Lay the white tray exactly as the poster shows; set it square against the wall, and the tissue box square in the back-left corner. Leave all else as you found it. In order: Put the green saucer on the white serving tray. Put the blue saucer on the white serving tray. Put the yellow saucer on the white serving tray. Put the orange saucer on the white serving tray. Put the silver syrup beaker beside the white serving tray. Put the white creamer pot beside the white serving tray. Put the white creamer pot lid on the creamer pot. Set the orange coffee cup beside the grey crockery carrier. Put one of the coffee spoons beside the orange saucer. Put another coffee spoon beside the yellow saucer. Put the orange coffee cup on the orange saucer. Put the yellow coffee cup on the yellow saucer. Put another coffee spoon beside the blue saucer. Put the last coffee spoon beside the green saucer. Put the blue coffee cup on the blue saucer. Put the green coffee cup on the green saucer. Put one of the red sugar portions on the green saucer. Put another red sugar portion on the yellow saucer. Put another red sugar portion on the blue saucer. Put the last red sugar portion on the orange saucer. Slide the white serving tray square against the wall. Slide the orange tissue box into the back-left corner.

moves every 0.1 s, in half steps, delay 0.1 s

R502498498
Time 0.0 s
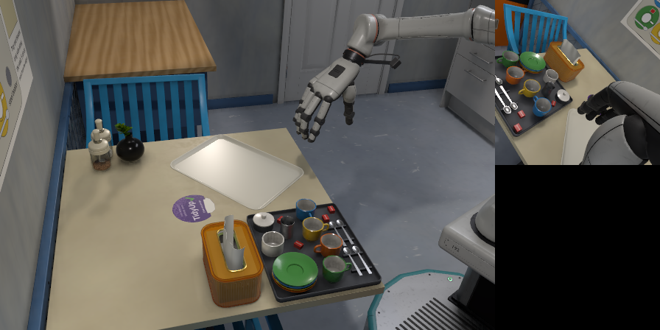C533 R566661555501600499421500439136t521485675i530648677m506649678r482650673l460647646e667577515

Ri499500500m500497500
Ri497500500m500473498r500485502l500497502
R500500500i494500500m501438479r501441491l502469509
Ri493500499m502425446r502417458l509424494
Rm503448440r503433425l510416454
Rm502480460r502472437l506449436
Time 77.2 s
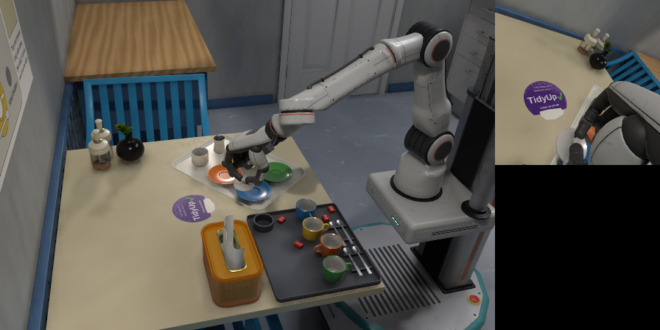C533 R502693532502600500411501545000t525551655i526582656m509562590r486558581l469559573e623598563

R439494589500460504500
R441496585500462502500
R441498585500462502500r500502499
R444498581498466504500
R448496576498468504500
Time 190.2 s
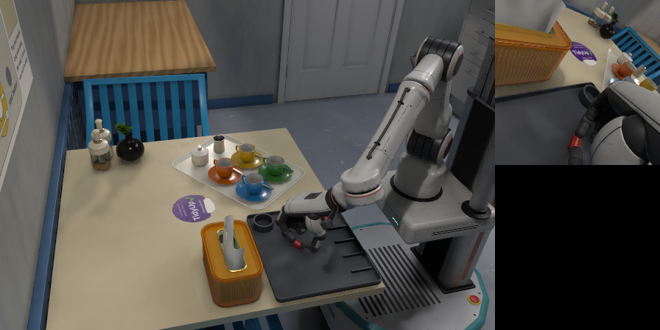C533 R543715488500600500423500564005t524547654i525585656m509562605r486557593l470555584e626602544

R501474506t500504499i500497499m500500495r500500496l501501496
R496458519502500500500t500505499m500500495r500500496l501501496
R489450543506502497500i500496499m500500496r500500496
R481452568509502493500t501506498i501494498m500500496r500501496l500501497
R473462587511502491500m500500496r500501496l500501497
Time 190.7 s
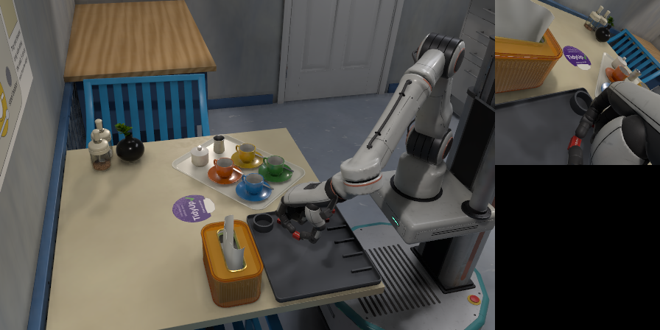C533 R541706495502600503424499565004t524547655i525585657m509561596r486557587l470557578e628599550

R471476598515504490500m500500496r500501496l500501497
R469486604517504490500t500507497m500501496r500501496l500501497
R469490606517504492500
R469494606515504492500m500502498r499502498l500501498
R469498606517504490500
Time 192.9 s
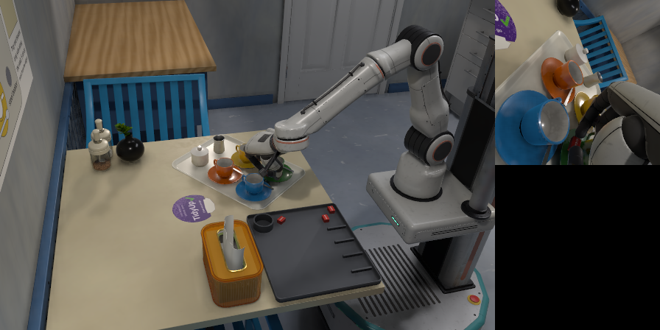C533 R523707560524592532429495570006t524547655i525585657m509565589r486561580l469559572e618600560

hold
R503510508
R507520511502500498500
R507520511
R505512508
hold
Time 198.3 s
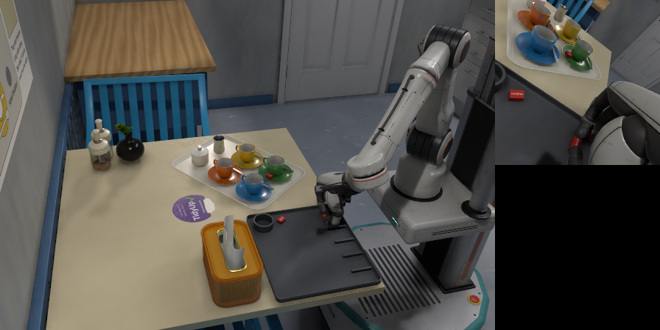C533 R564712516500600499477501597005t524547655i526584656m509561600r486557589l470556581e634596556

R456454543503490494500t501506498i501495499m500500496r500501496l501501497
R438464559505486489500t501506497m500500496r500501496l500501497
R427472570507482487500i501494498m500500496r499501496l500501497
R422482575509480489500t501507497m500501496r499501496l500501497
R422488575509480491500
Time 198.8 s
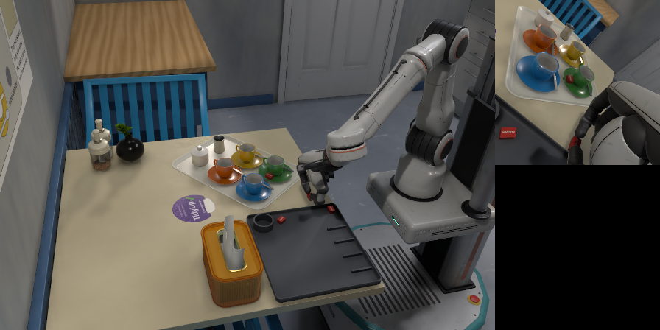C533 R550702530510599503465501594004t524547654i526585657m509562593r486558583l469558575e632596561

R422496575509480491500m500501497r500502498l500501498
R420498573511482491500
R422500573511482491500
R422500573511480491500m500501499r499502499
R424502573511480493500
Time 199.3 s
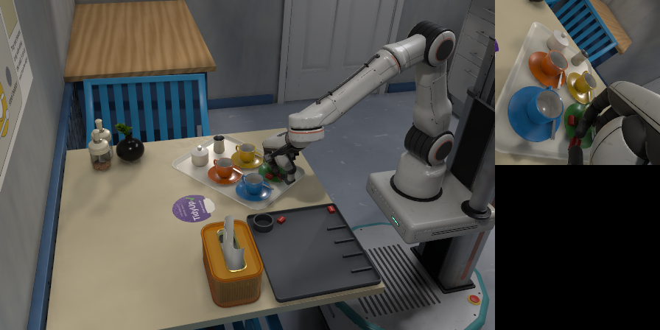C533 R529701551520597513449499586005t525548654i526585657m509563589r486560580l469559573e621599561

R422502573511480493500
R423504571511480493500
R423508571511480495500
R431512566512482497500
R438516559510484497500
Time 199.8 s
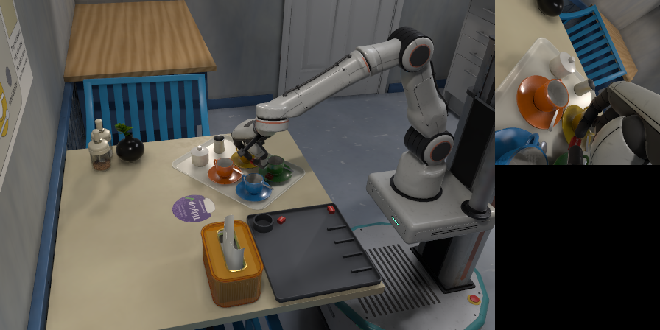C533 R509702571526593526434497575005t525548654i526585657m509564589r485561580l469559573e609604562

R456522541508488499500
R476526521504494502500
R491516507502498502500
hold
hold
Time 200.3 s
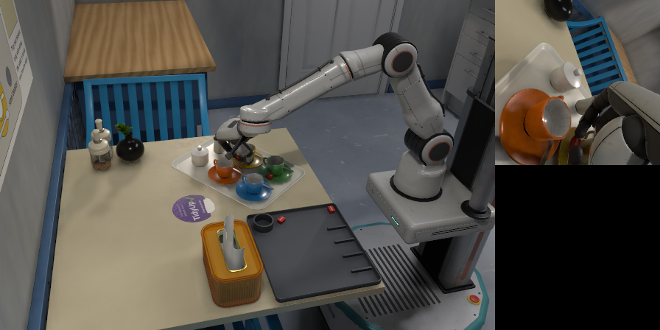C533 R500707579526591532429496570005t525548654i526585657m509564589r485561580l469559573e603607563

hold
R504510502
R506520503500500502500
R506520503
R504510502502500502500
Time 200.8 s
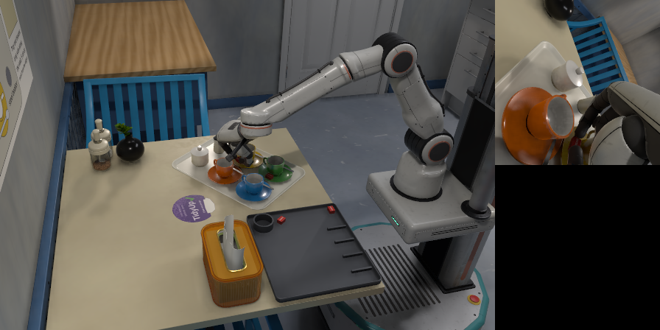C533 R501710579525591532429495570005t525548654i526585657m509564589r485561580l469559573e603607563

R502504500
hold
hold
hold
Rt501503499i500497498
Rt499500500i500499500
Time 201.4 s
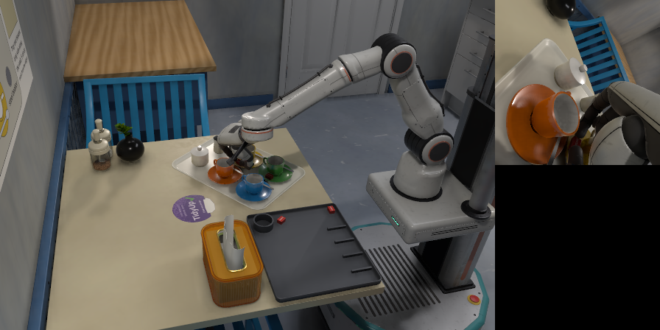C533 R501711579525591533429494570005t525548654i526585657m509564589r485561580l469559573e603607563

Rt500499500i500501500
Rt500498500i500502500
Rt500497500i500503500
Ri499504500m500498507r501497504l501497504
Rm500499508r500498504l501496505
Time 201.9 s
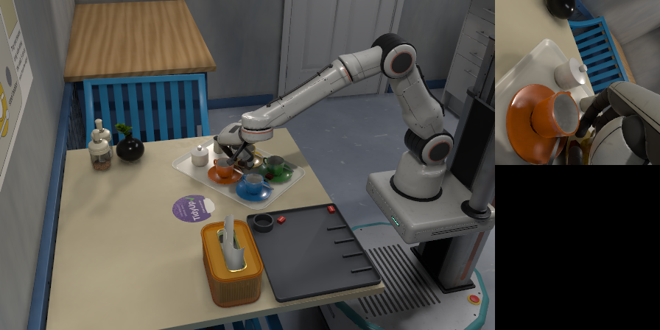C533 R501711579525591533429494570009t524545655i526587657m509564589r485561580l469559573e603607563

Ri499501499m499501510r500497509l500499506
Rm499500509l501499504
Rm500499507r500500505l501500503
R504486500498496500500m500499505r500500503l501500502
R510466495498492500500r500500503l501500502
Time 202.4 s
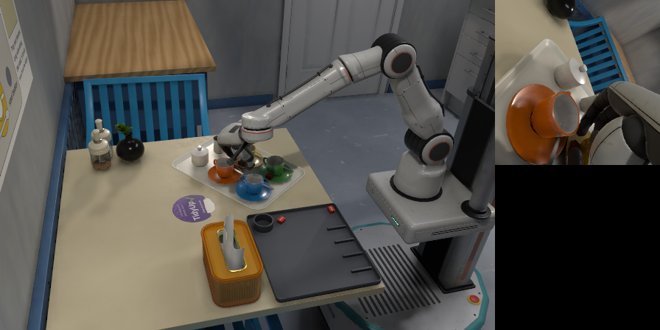C533 R501711579525591533429494570010t524544655i525589657m509562603r486558590l469556580e603607563

R523454487496482500500r500500503l501500502
R535460474494466501500r500500502l500500503
R549470466490452501500
R554482464488448499500
R556488464488446497500l501500501
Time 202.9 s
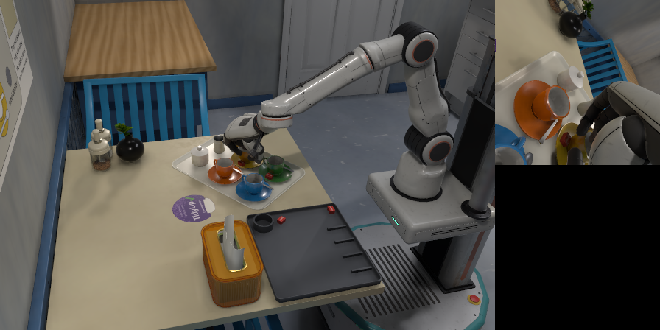C533 R509702573515593533412497547010t524544655i525589657m509561605r486558593l469556584e624597568

R556492462490444497500
R554494462490444497500
R554498462487446495500
R552498464487448493500
R547498469489452491500
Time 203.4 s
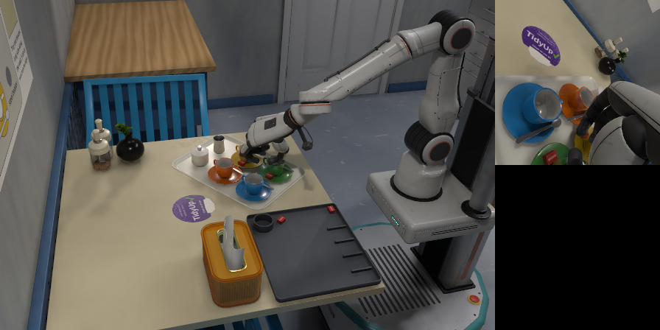C533 R523701562501596529400502497010t524544655i525589657m509561605r486557593l470556585e647593574

R543498469491456491500
R539500472493460493500
R537500474493460493500
R537500472493460491500
R539500470493458491500
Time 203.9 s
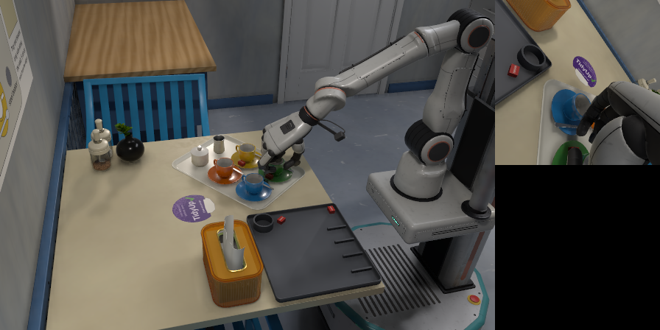C533 R533701554497597524410507457010t524544655i525589657m509561605r486557593l470556585e657593576

R541500469495456490500
R545500467495452489500
R548500463496450486500
R548500461496448486500
R550502458496446486500
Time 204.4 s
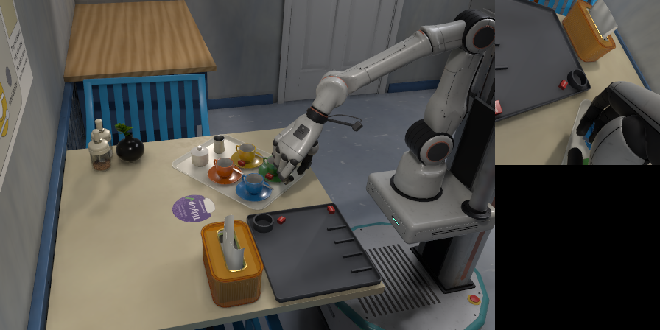C533 R544701545495598520434512426010t524544655i525589657m509561605r486557593l470556585e659594577

R550504458498446486500
R550506460500446486500
R550508460502446486500
R550510458503446488500
R550514458505446487500
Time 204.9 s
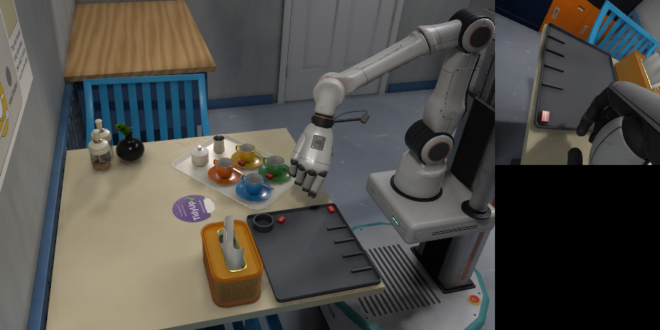C533 R559702533495598520484519403010t524544655i525589657m509561605r486557593l470556585e654593576

R548518461505450487500
R539524470505462489500
R524528481503476494500
R511520491500488496500
hold
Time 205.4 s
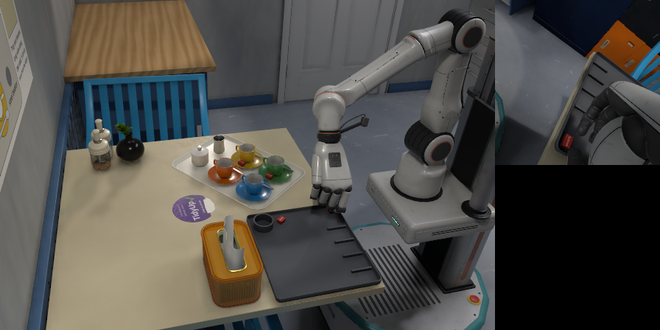C533 R568708525494597523520523405010t524544655i525589657m509561605r486557593l470556585e647593574

hold
R500500502500500498500
hold
hold
R502510500500496500500
